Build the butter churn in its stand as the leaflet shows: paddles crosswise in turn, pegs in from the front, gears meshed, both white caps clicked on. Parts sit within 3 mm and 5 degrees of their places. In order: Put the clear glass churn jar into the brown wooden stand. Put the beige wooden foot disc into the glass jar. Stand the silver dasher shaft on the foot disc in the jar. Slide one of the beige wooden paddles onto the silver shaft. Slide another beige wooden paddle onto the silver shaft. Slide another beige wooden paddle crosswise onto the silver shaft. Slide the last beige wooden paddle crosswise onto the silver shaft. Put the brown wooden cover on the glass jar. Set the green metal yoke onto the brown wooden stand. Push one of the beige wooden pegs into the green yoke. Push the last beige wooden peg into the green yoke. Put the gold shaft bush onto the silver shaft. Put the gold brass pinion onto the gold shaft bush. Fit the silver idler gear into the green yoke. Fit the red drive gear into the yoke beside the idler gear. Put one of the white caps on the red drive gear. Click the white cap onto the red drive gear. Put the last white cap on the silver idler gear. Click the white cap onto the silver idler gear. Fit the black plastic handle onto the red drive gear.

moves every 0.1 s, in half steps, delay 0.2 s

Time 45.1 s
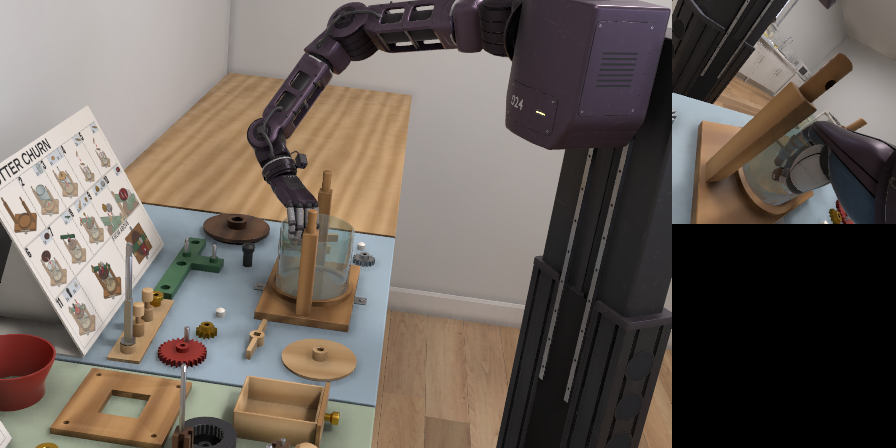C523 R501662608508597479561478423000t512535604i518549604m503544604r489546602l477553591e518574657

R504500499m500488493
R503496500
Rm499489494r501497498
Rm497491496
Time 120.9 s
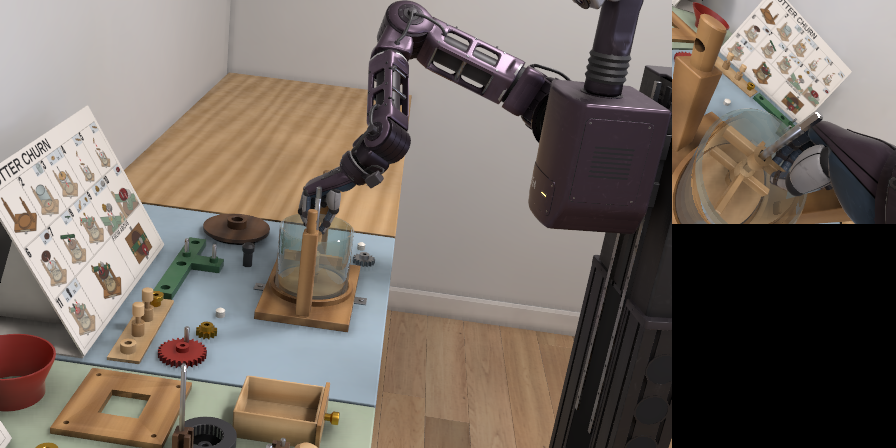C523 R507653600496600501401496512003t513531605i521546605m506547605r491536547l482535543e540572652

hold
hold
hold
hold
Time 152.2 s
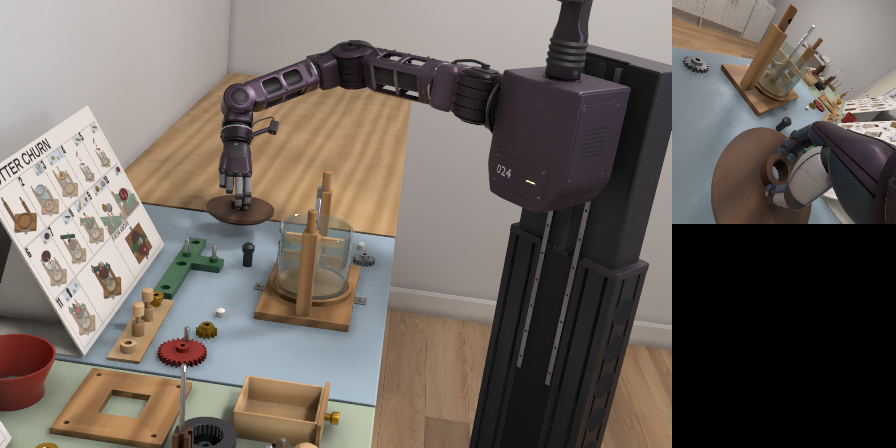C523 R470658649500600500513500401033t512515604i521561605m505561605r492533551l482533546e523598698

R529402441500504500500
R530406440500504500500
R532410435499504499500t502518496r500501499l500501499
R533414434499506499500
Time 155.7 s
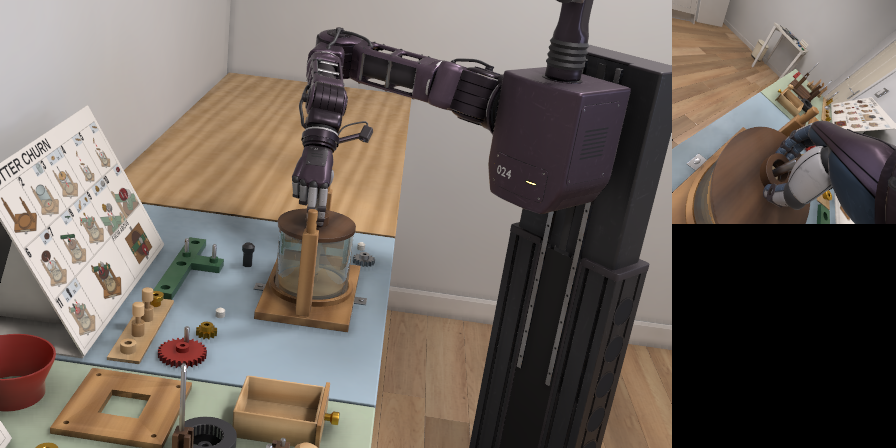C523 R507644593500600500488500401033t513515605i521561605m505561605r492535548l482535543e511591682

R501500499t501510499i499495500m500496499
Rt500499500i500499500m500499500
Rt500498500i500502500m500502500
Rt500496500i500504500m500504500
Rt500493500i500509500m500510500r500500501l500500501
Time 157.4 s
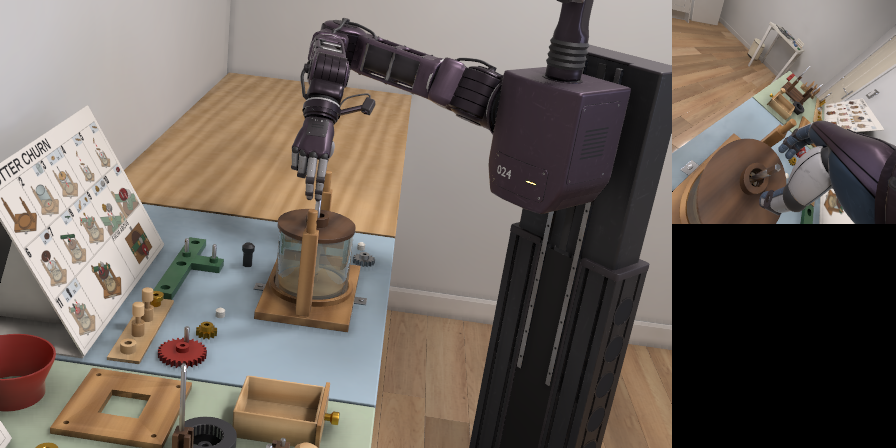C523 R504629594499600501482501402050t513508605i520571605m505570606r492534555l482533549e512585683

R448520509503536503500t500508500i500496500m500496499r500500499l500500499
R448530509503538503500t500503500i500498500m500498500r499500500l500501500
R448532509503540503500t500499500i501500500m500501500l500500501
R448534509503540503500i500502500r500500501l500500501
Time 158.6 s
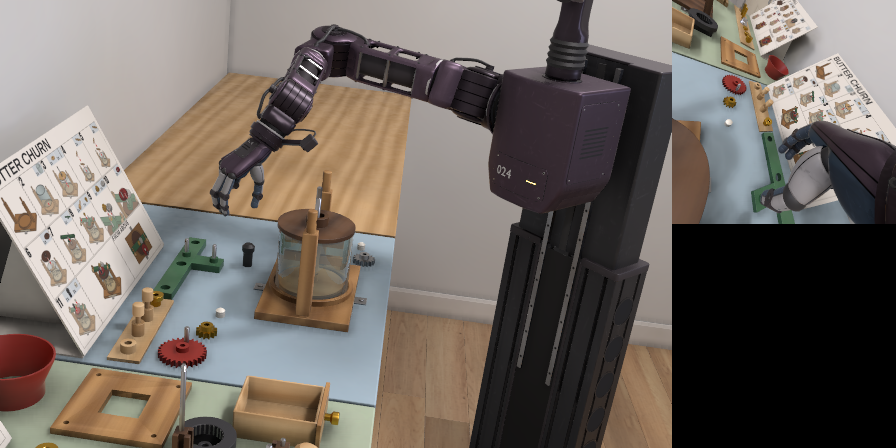C523 R470646601499600509415504448047t513509605i520570605m505570605r492534556l482533550e508589674

R453540509501538504500
R455542508503540506500
R457544508504540504500
R459546507503540503500
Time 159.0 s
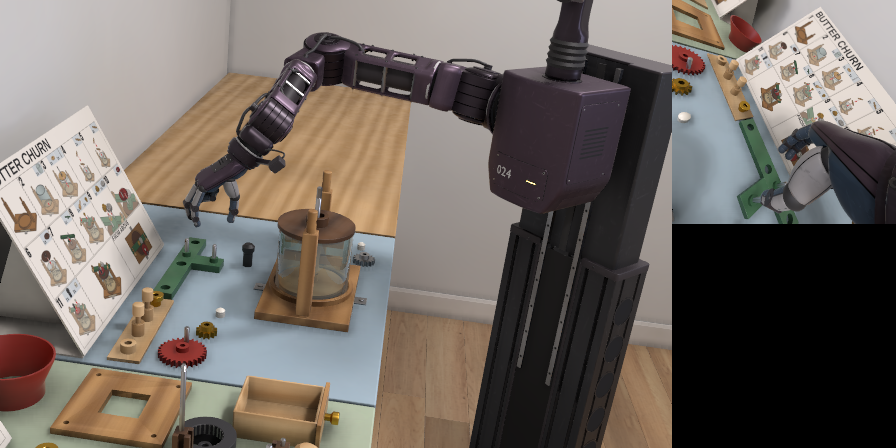C523 R459655603499599511404502474047t513509605i520570605m505570605r492534556l482533550e505592666

R459546507503538503500
R463546508504534504500e491520450
R470544507503530503500
R480534503503520503500
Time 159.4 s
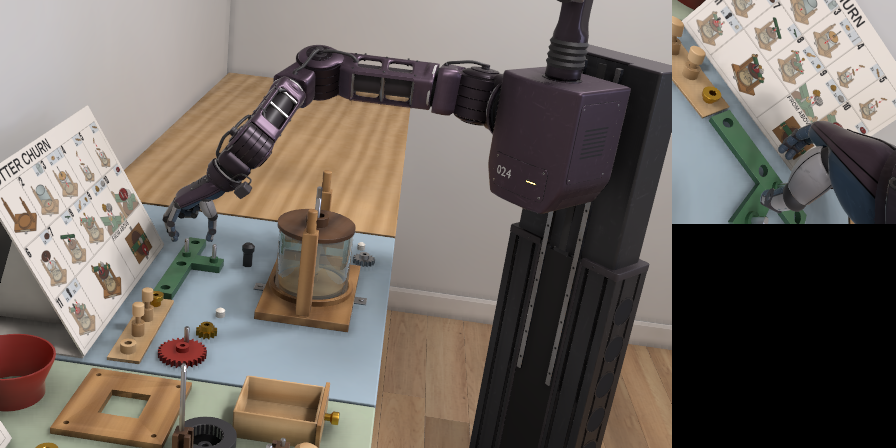C523 R450665605501599513400501501047t513509605i520570605m505570605r492534556l482533550e502597656

R490524501501512501500
R497512503
R501504501
R503500500
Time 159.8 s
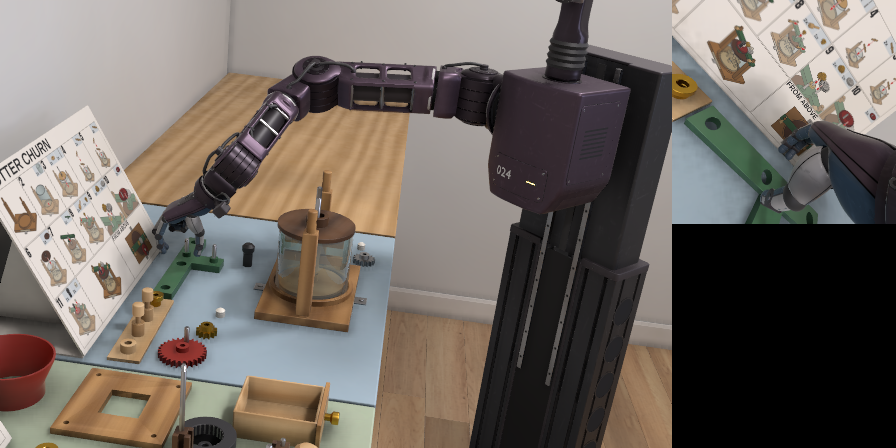C523 R447671605502599514401501512047t513509605i520570605m505570605r492534556l482533550e502600650

hold
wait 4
R503496500
hold
hold
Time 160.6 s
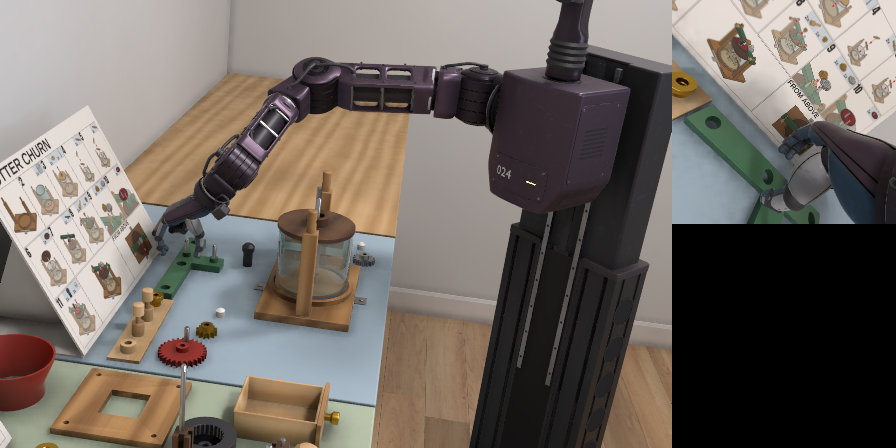C523 R447671605502599514401500512047t513509605i520570605m505570605r492534556l482533550e502600650

hold
R504508501
R504518501500500503500
R504526501
R504528501t500505500i500495500m500495500
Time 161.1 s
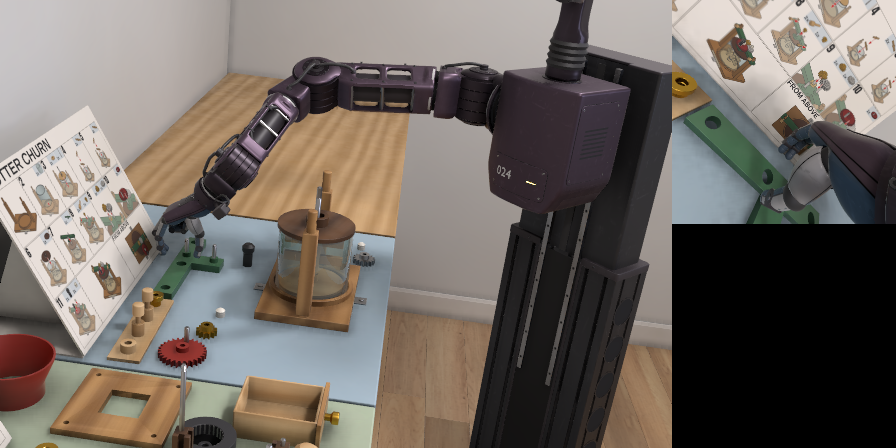C523 R447673606502599514401500512047t513509605i520570605m505570605r492534556l482533550e502601650

R504522501
R503514500t500505500i500495500m500495500
Rt500504500i500495500m500495500
Rt500505500i500495500m500495500
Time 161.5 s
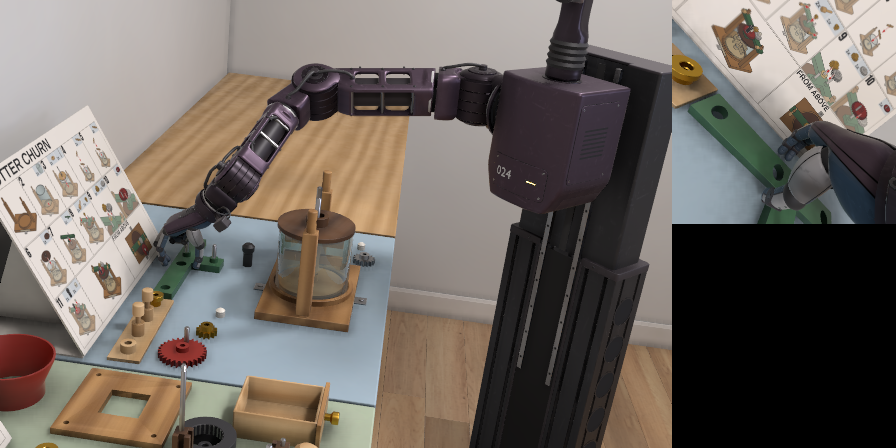C523 R447678606501599514401499512040t513513605i520566605m505565605r492534556l482533550e502604649

Ri500494500m500495500
Rt500505500i500494500m500499500
Rt500505499i500497499m500497499r500500499
Rt501517496i499492498m500492497r500500498l500500498
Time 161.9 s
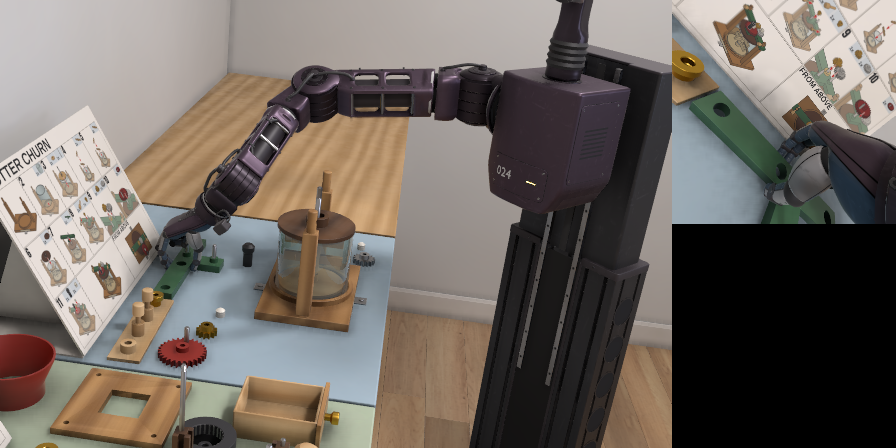C523 R447678606501599514401499512031t513517605i520561606m505561606r492534556l482533550e502604649

Rt502527491i499487496m499486495r500500497l501500498
R503492500t503529489i498485496m499485494
R503482500500498500500t503530489i498484495m499484494r500500498l501501498
R504462501500494500500r500500498
R506440503499488499500t502529489r500500498l500500498e500466528
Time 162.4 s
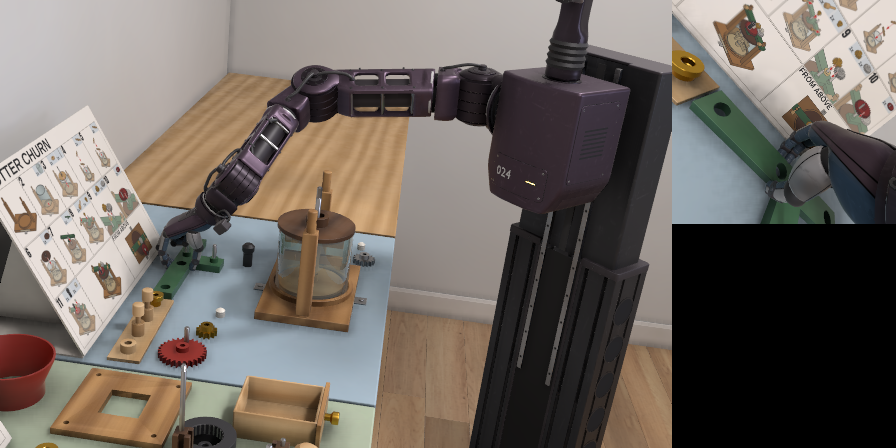C523 R447677606501599514401499511028t513519604i519560605m505560605r492534553l483533548e502603650

R508420503500478497500i499484496r500500498l500500498e501454538
R510408504501468496500e507452547
R511404506500464494500r500500498l500500498e511456554
R510406507500462494500e512460550
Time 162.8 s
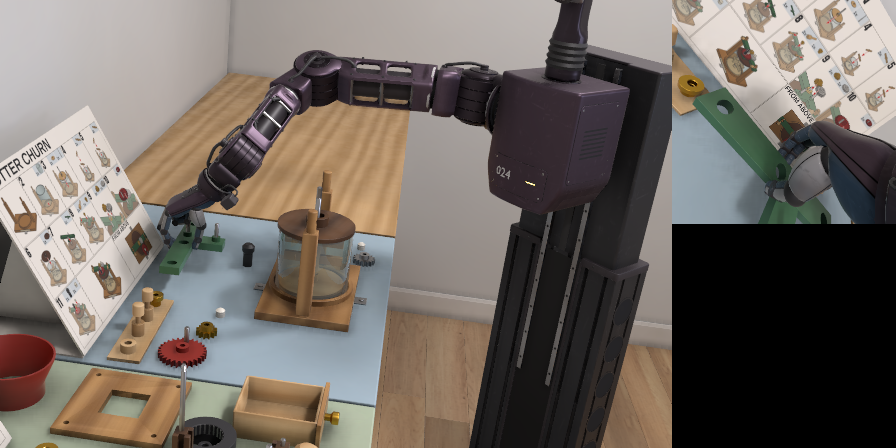C523 R448663607501599514400501496028t514519605i520560605m505560605r492534551l482533546e503595658

R510406507500462494500m500485495r500500498l500501498
R510404507500460494500
R511404506500460494500
R511406506500462494500m499485494r500501499l500501499
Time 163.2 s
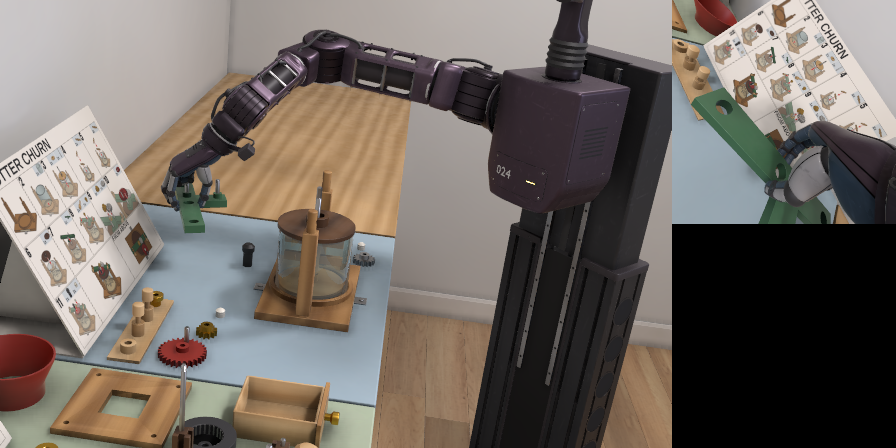C523 R450644608500599514405505468028t513519605i520560605m506560606r492534549l482534543e506588668

R511410506500464494500
R510416507500466494500
R508430506501472496500
R506450503500480497500r499501499
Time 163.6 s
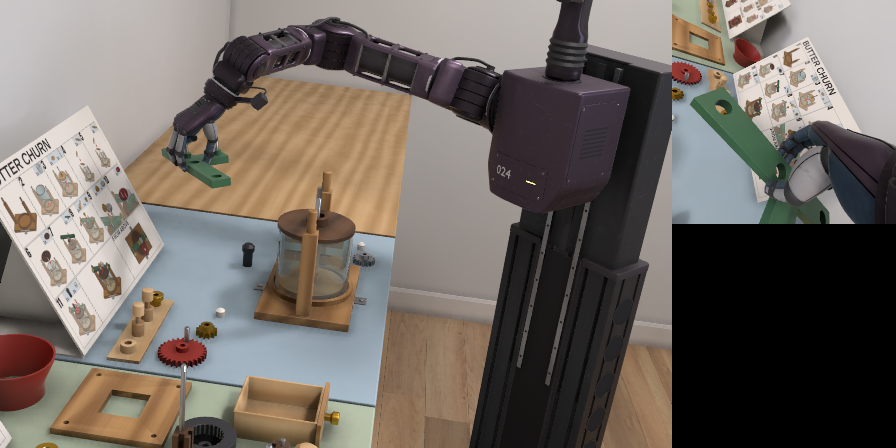C523 R451626610501599514417508445028t513519605i520560605m506560606r492535548l482535543e508583673

R506470500501488499500
Re503490500
R504494499
R504496499500500500500
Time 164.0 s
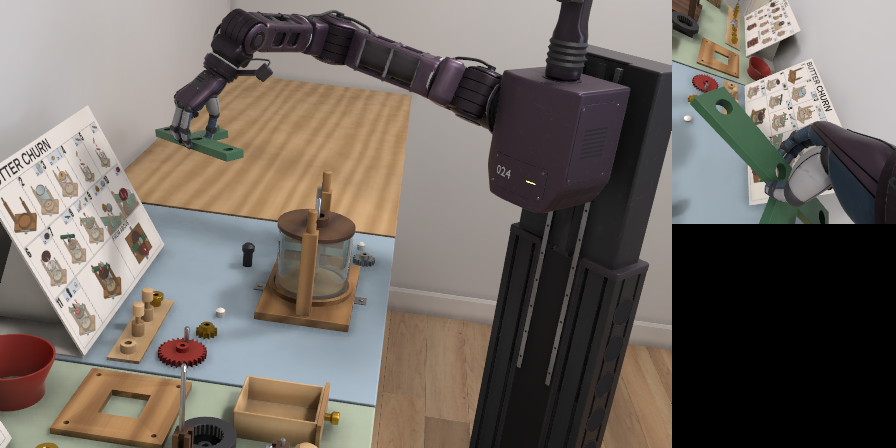C523 R452619610501599514423510436028t513519605i520560605m506560606r491535547l482535543e509581673

hold
hold
B501503497
B503509492
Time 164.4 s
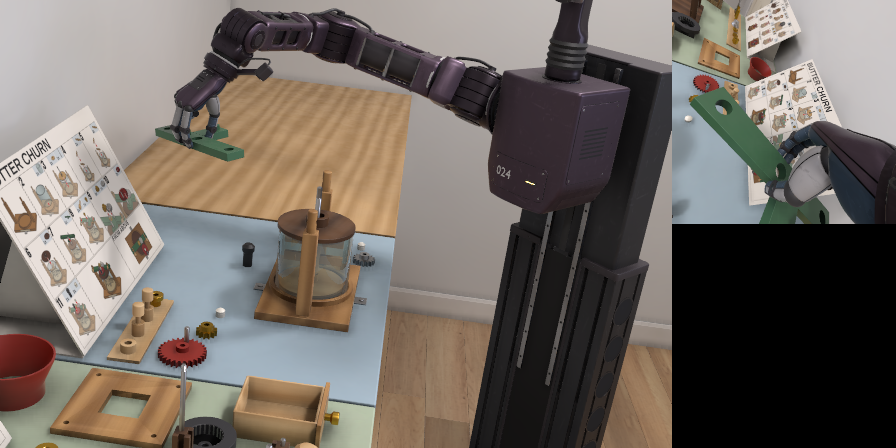C523 R452619610501599514423510436028t513519605i520560605m506560606r491535547l482535543e509581673

B505516486
B508523480
B510529475
B512535470
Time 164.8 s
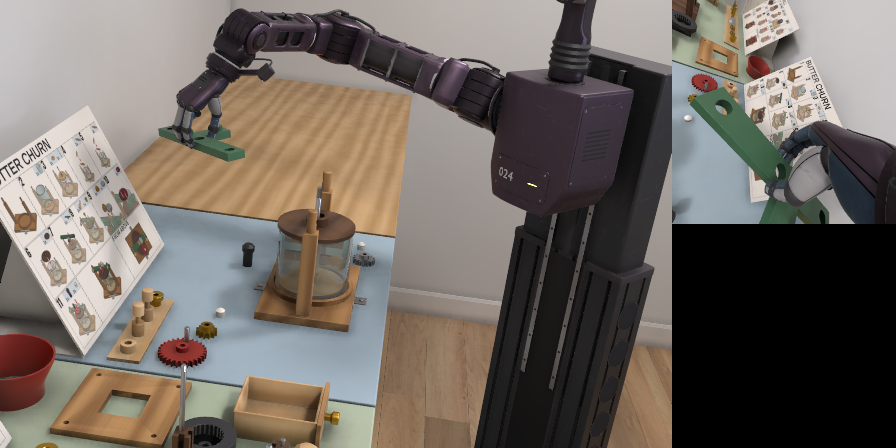C523 R454619611501599514421510440028t513519605i520560605m506560606r491535547l482535543e513581671

B514540465
B517546459
B518550455
B520554452
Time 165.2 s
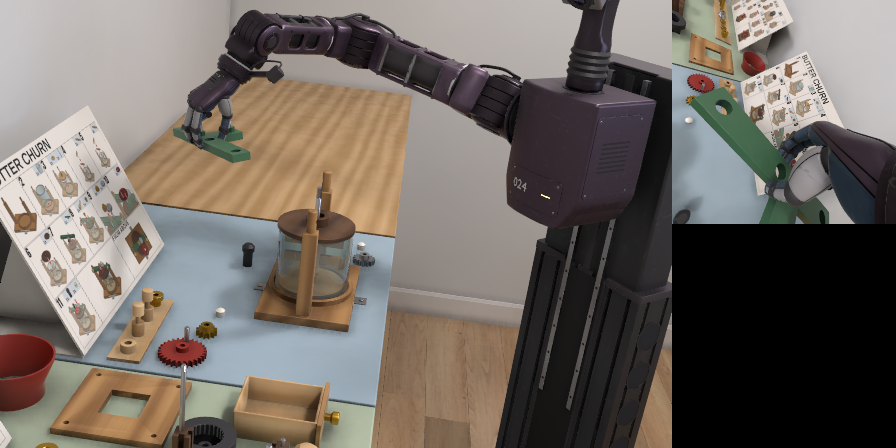C523 R459619611503599514415510448028t513519605i520560605m506560606r491535547l482535543e524581664

B521557450
B522560446
B524563444
B525565442
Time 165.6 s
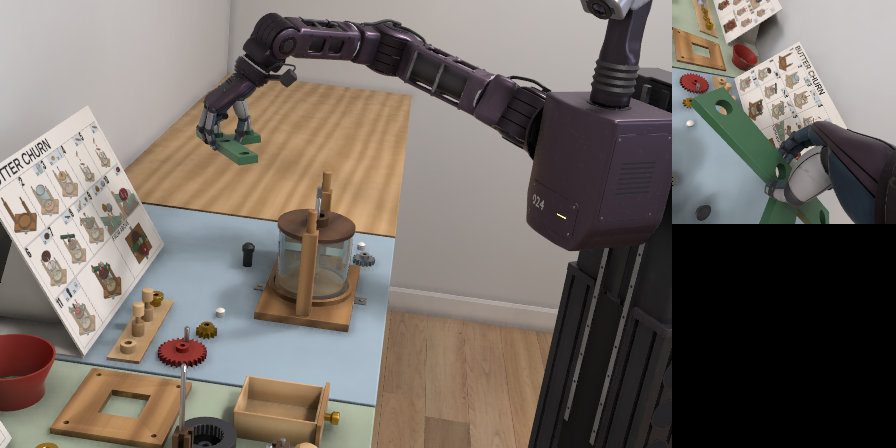C523 R466619610505599513408510462028t513519605i520560605m506560606r491535547l482535543e539581652

B525566441
B525567440
B525566441
B525567441
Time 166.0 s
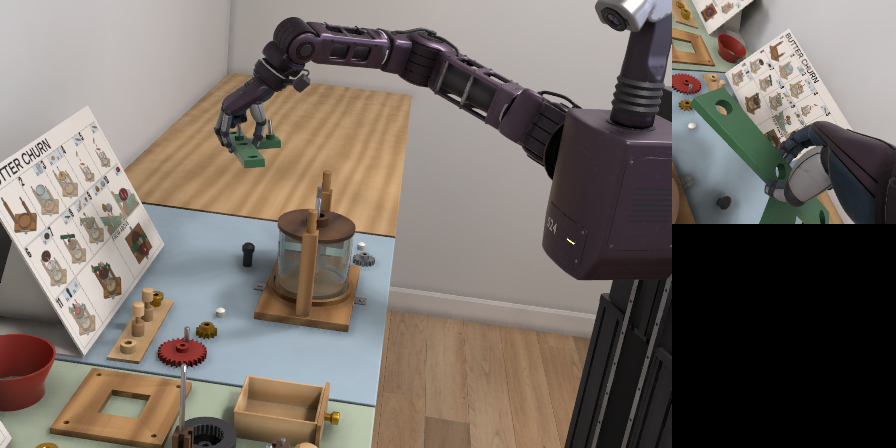C523 R474619607507599512403510479028t513519605i520560605m506560606r491535547l482535543e553581636

B525566442
B524563444
B523560446
B521556449
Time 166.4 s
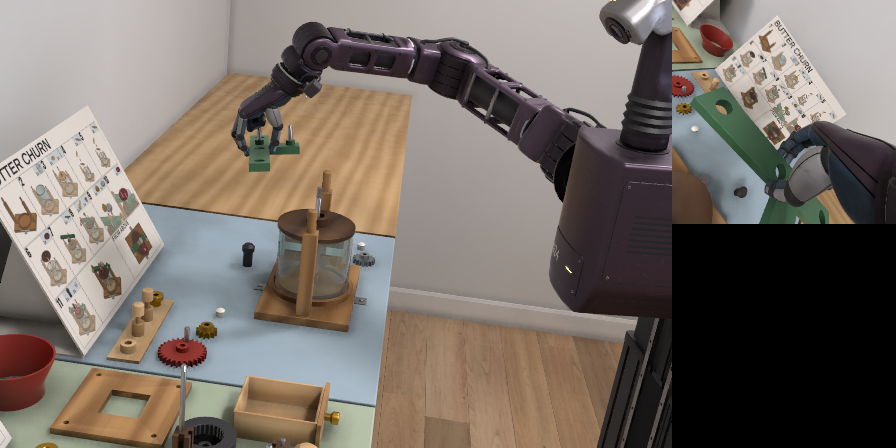C523 R481619603509599511401510497028t513519605i520560605m506560606r491535547l482535543e564581618

B519553452
B518549457
B516544461
B514539465
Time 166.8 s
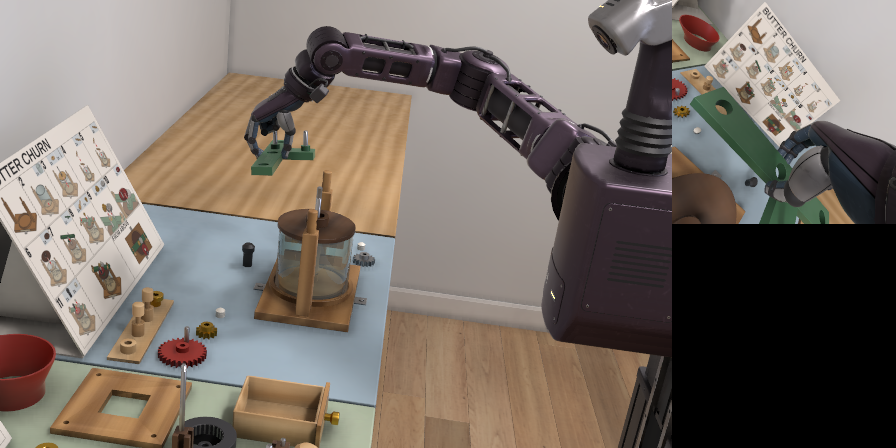C523 R486619600511599509401510511028t513519605i520560605m506560606r491535547l482535543e571581602

B511534471
B509528476
B507521481
Rt503530489r500501500 B505514487
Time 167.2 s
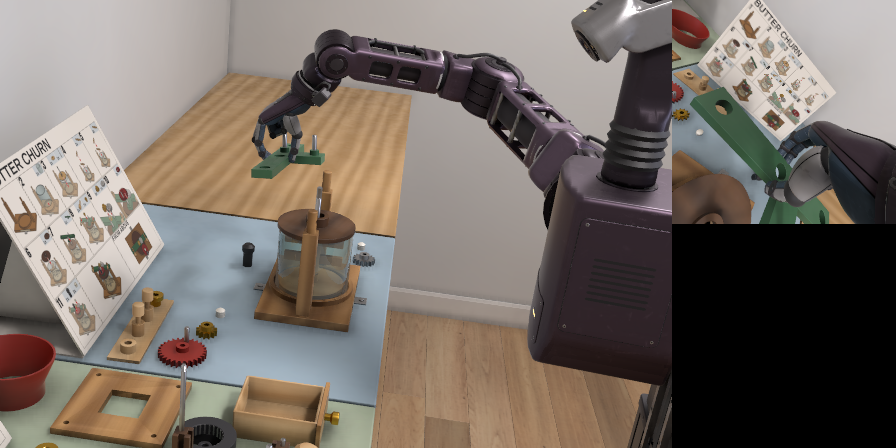C523 R489619596512599508403510521028t513519605i520560605m506560606r491535547l482535543e574581591

B503508493
hold
hold
hold
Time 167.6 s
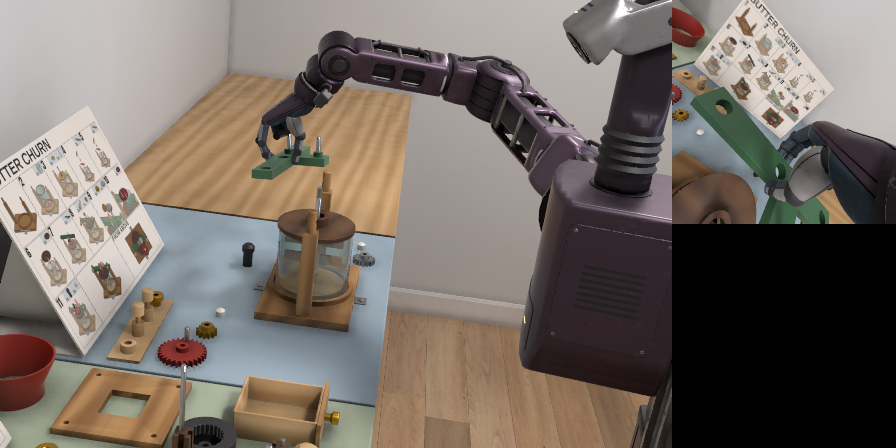C523 R490619596512599508403510523028t513519605i520560605m506560606r491536547l482535543e574581588

R513490490501498501500
R526484486506494503500
R548484481508490506500
R564490480511486509500
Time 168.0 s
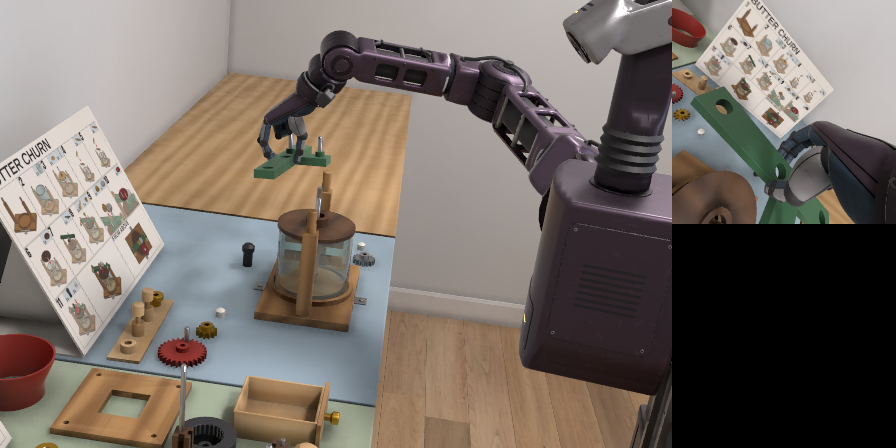C523 R492618595511599510403508521028t513519605i520560605m506560606r491536547l482535543e577581589

R567506482510486507500
R555518485508488506500
R534522489504492504500
R517518495503496503500
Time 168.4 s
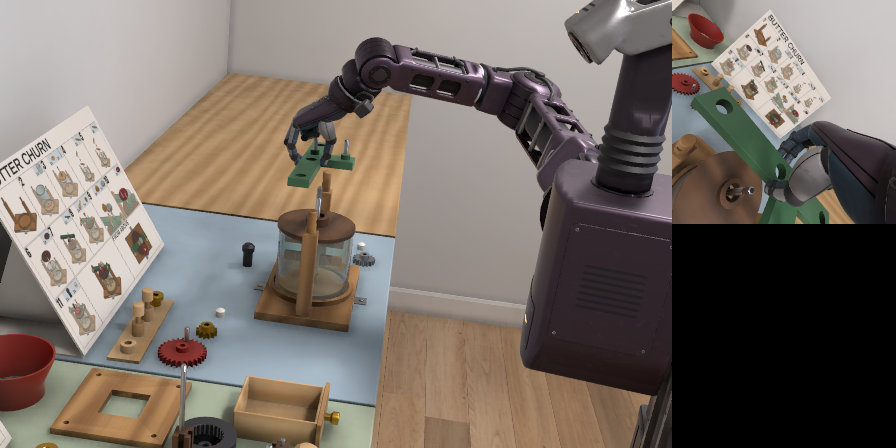C523 R504619592504598518401501513028t514519605i520560605m506560606r491536547l482535543e591586592

R506510497
hold
hold
R501496496
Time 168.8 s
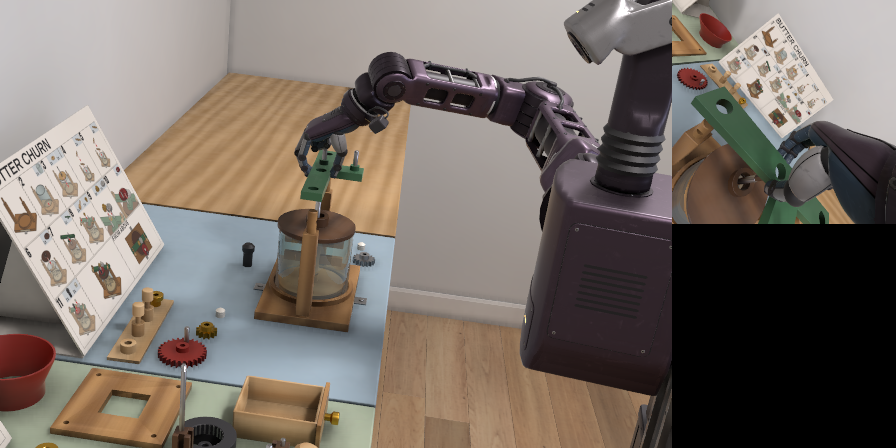C523 R506622592502598519401500511028t514519605i520560605m506560606r491536547l482535543e594588592

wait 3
R501500499
R503504497501500499500
R503506497
R503506497503500500500
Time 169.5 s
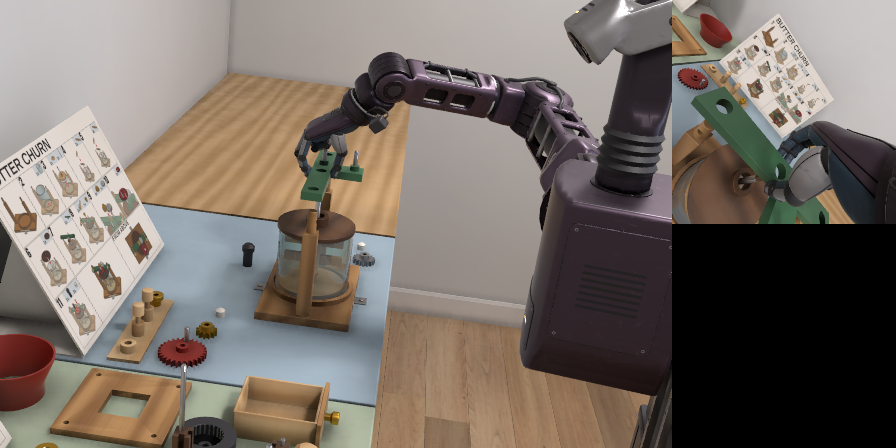C523 R506623592502598519401500511028t514519605i520560605m506560606r491536547l482535543e594589592

R501506499
R501504499503500500500
R503504497
R503506497501498499500
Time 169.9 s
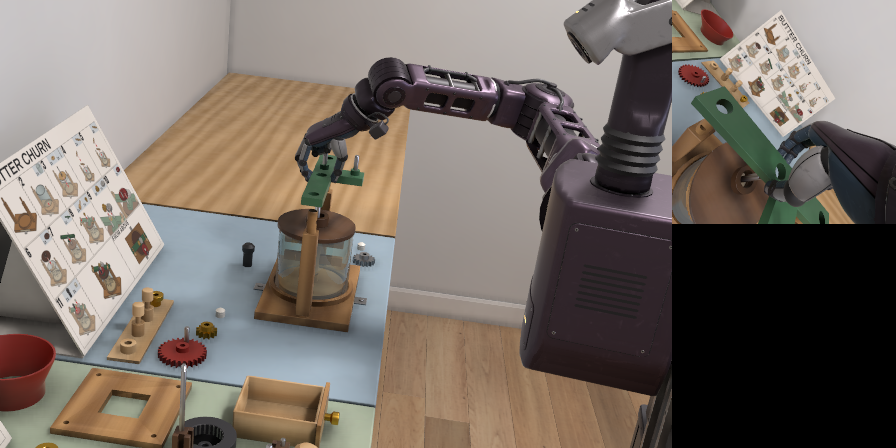C523 R507625592502598520401500511028t514519605i520560605m506560606r491536547l482535543e595589592

R503506497
R501506499501500499500
R500504497
R500502497
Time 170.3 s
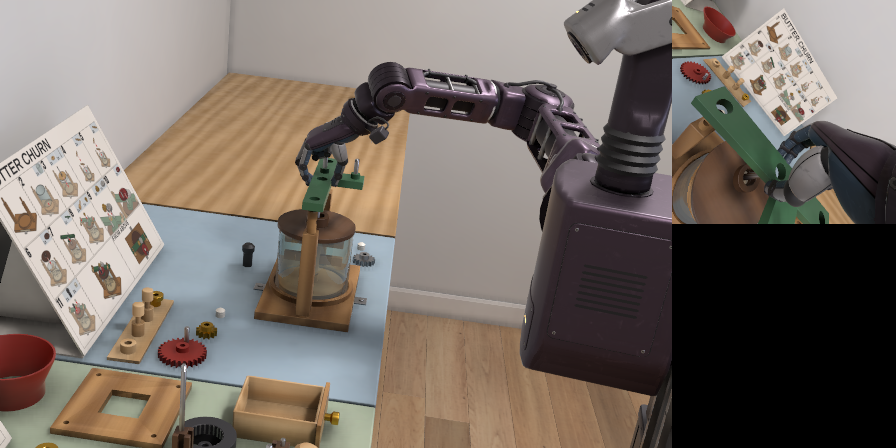C523 R507627593503598521401501510028t514519605i520560605m506560606r491536547l482535543e595590592

R501502496
R501506496
R501508496
R500508497
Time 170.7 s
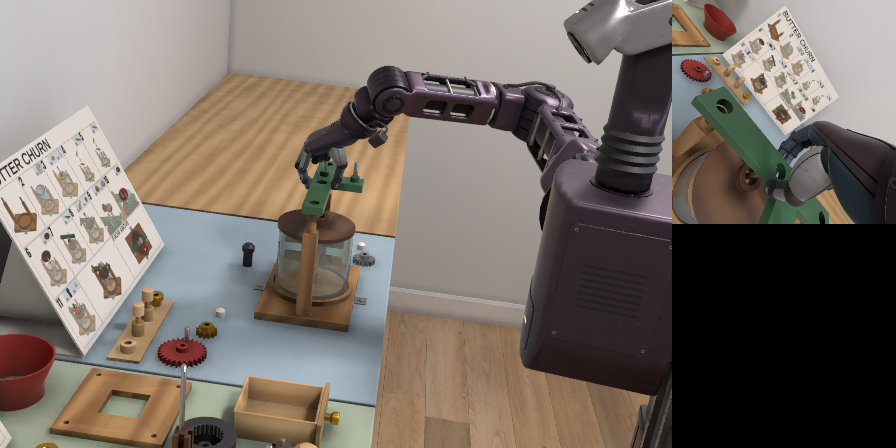C523 R507628593503598521401501511028t514519605i520560605m506560606r491536547l482535543e595590592

R500508497
R500508497
R501508496
R501508496
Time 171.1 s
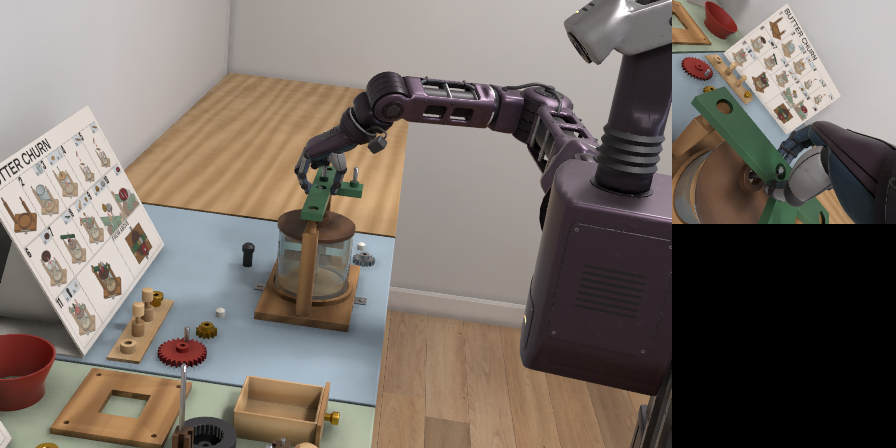C523 R507631593503598521401501511028t514519605i520560605m506560606r491536547l482535543e595591592

R503508497
R501508499
R500508497
R500508497
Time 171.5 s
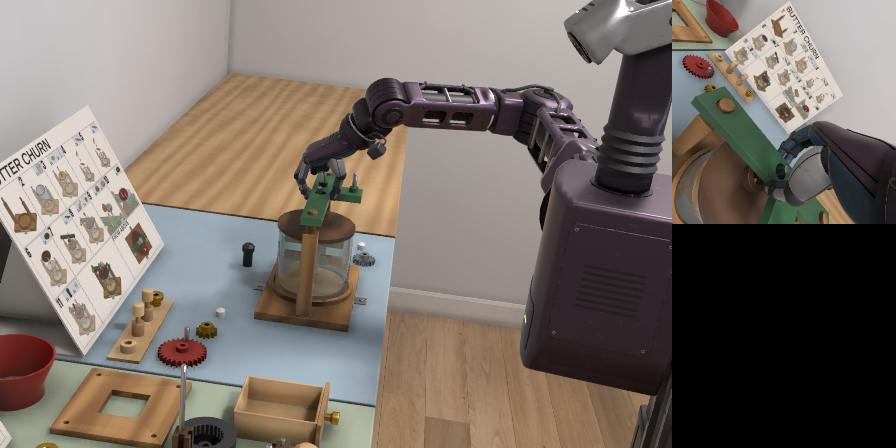C523 R507633593503598521401501511028t514519605i520560605m506560606r491536547l482535543e595591592

R501508496
R501508496
R501508496
R500508497
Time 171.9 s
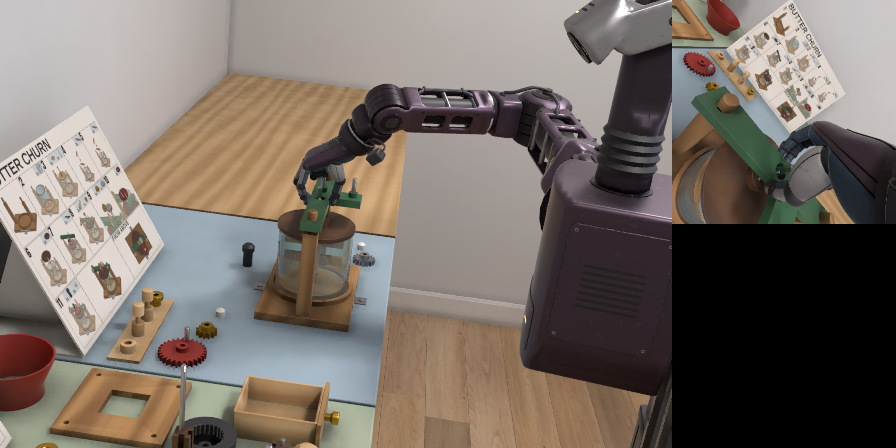C523 R507636593503598521401501511028t514519605i520560605m506560606r491536547l482535543e595592592

hold
hold
R501502499t502523493i498488497m499488496
Rt500508498i499496499m500496499
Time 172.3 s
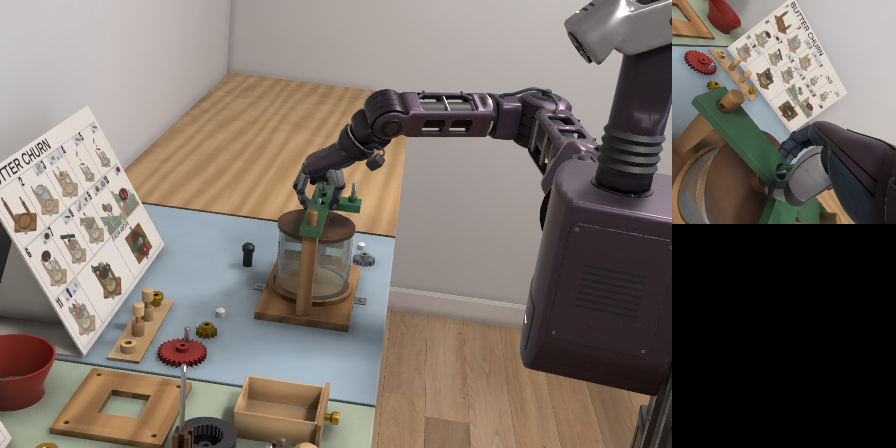C523 R507637592503598521401501510028t514519605i520560605m506560606r491536547l482535543e595592592

Rt500499500i500501500m500501500
Rt500497500i501503500m500503500
Rt500495500i500505500m500505500
R500500497t500491500i500509500m500509500r500498502l500499503
Rt499494500i500506500m500506500r500497503
Rt499497500i500502500m499502500r500500504l501498505
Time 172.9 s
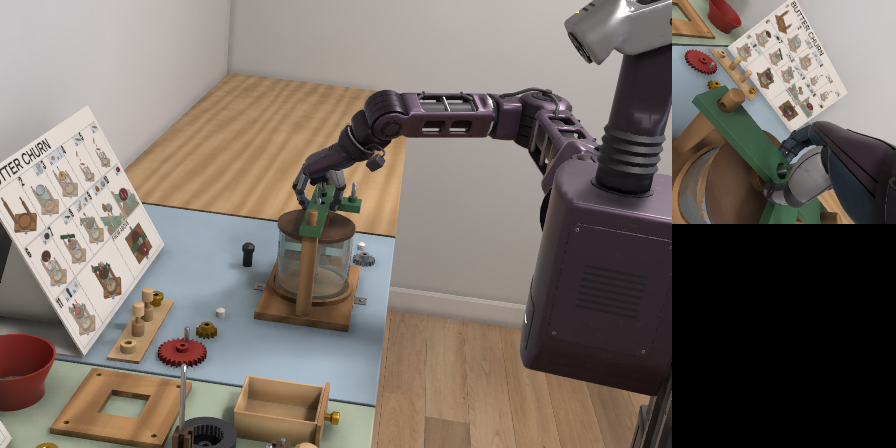C523 R507638593503598521401501511037t514515605i520564605m506564606r491536547l482535543e595592592

R500496497t499500500r500500503l500500503
R500488497t500501500r500500502
R500476497t500501500r500500502l500500501
R496462496r500500502l500500501
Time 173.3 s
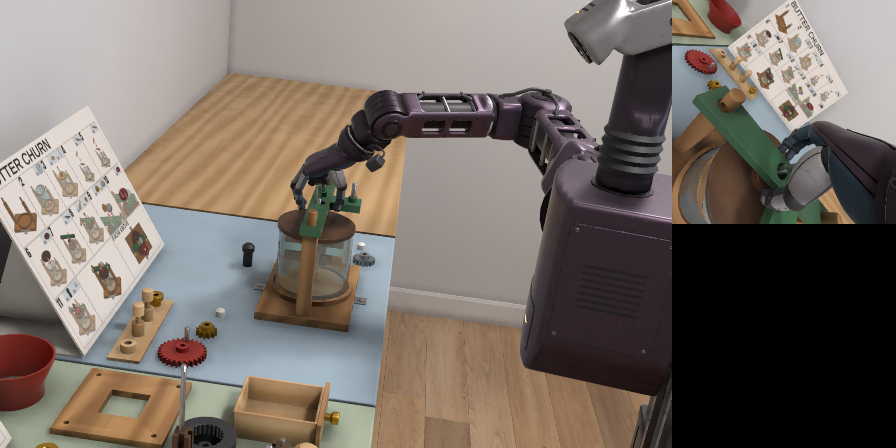C523 R507637592503598521401501511045t513510605i520568605m505568606r492535551l482534547e595592592

R489450489499502501500
R472448477499506501500r500500502l500500501e469472497
R454454464499508501500e449464494
R435468451496512501500e427462488
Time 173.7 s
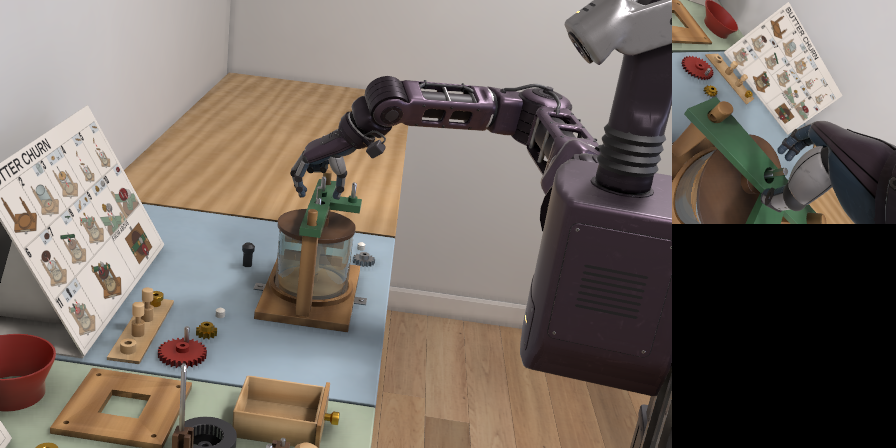C523 R506629591503598520401500512044t513511605i520568605m505568606r492534553l481534548e592589592

R423482441494514503500t500505500i500495500m500494500r500499501l501499501
R417498438494516503500
R419512437494516503500t500505500i500495500m500494500
R419524437496518504500t500501500i500499500m500499500
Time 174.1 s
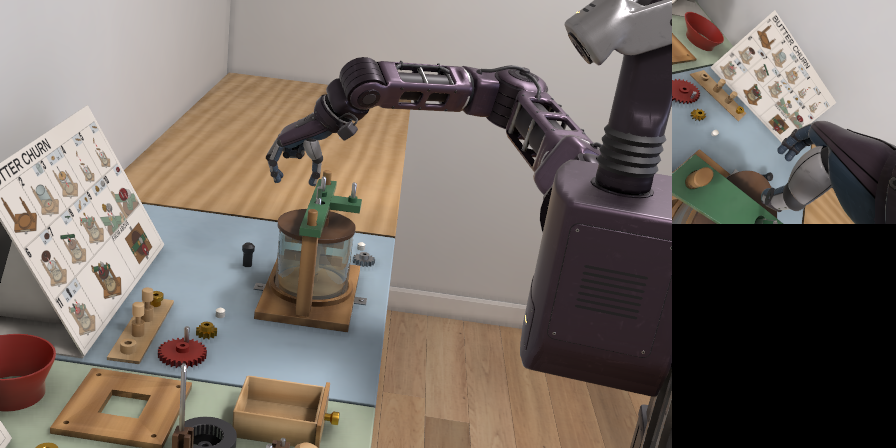C523 R492623581503598517402500520040t513513605i520566605m505565606r492534555l482533550e575582588

R422532437496518504500t500507499i499496500m500496499
R422538437494518506500t500502500i500498500m500499500
R423538438493518504500t500507499i499496500m500496499r500500499e414508450
R423540438493518504500t500499500i500500499m500501500r500501500e416510442
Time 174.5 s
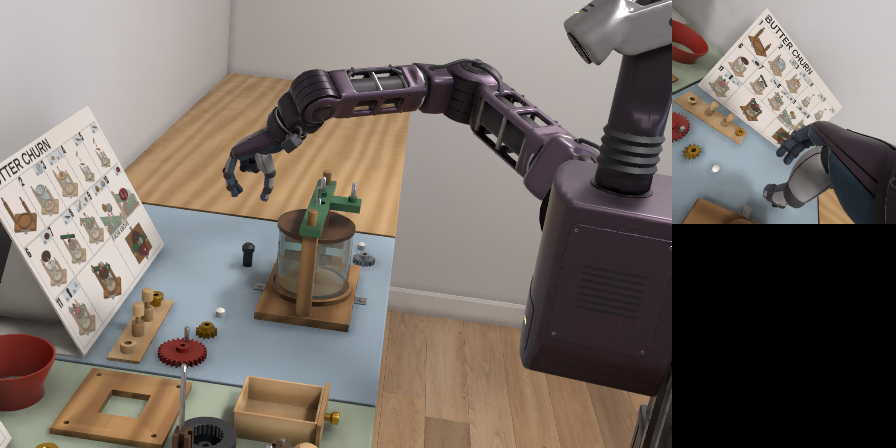C523 R474629568504599513406499533030t513518604i520561606m505560605r492533555l482533550e555582580

R424544440496516504500i500501500
R428552444496516504500i500501500r500500501
R431558450494516506500
R435566454494516506500
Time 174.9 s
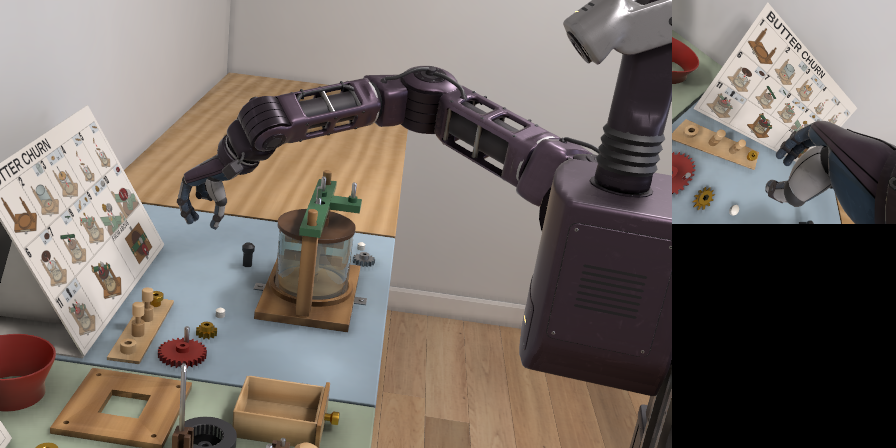C523 R458638555503600508411499545029t513519604i520561605m505560605r492534555l482533550e538586567

R440570458496516504500
R449566465497514503500
R462558473499510504500
R478540483499506504500
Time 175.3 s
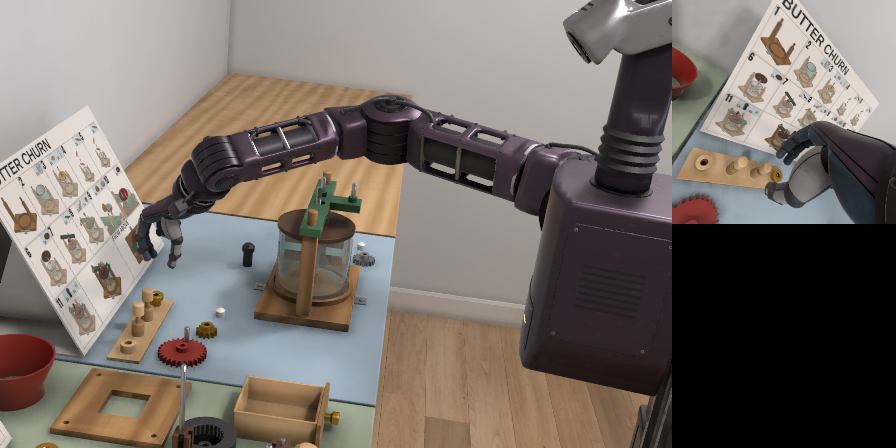C523 R444652546502600503416500555030t513518604i520560605m505561605r492534556l482533550e526596552

R490524493
R496510499
hold
hold
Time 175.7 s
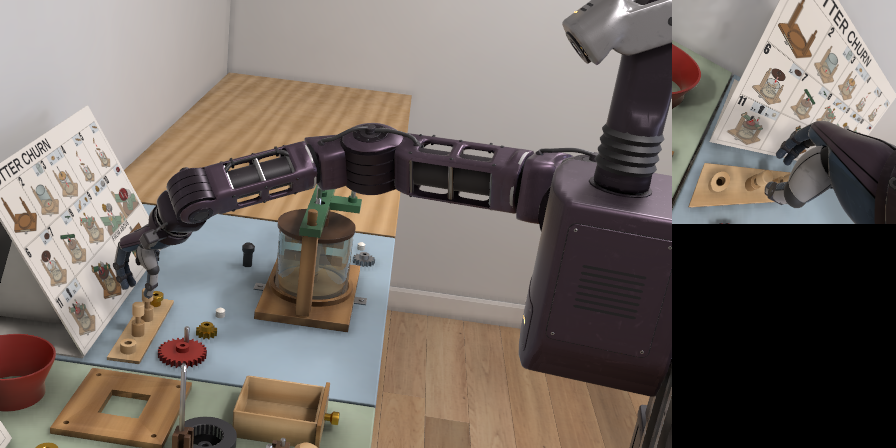C523 R440660543500600502419499558030t513518604i520560605m505561605r492534556l482533550e524601546

hold
hold
R504508499
R506520500
R504528501
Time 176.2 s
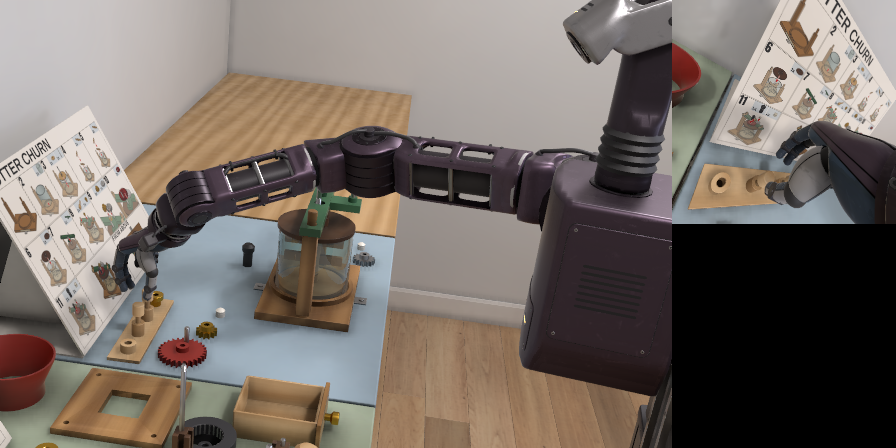C523 R440661543500600502419499558030t513518604i520560605m505561605r492534556l482533550e524602546

R503530500501502499500t500505500i500495500m500495500e497514489
R503524497e497508489
R501514496500500500500t500505500i500495500m500495500
Rt500504500i500495500m500495500
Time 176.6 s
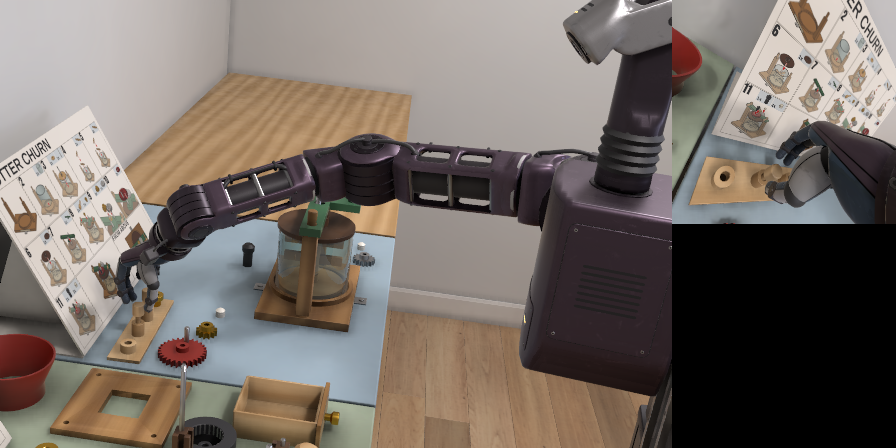C523 R440667544501600502419499559023t513521604i520557605m505557605r492534556l482533550e523605545

Rt500504500i500495500m500495500
Ri500495500m500495500
Rt500504500i500495500m500495500
Rt500499500i500494500m500495500
